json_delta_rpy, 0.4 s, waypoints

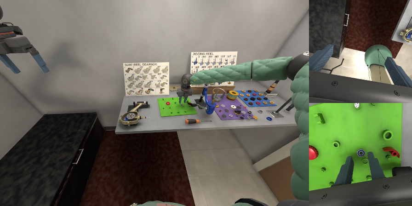R 789 -288 848, 0 0 -100, 4 -100 0, 31. L 603 498 1233, 0 0 -100, 0 -100 0, 110. Base. Head -4 41. Camera 128 -5 1427, 75 -5 -66, -7 -100 0

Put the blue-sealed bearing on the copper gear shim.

{"right": {"position": {"x": 0.5, "y": -0.9, "z": -26.0}, "rotation": {"roll": -0.2, "pitch": -0.2, "yaw": -0.5}}, "left": {"position": {"x": -0.1, "y": 0.4, "z": -0.1}}, "base": {"forward": 0.0, "left": -0.1, "turn_left": 0.0}}
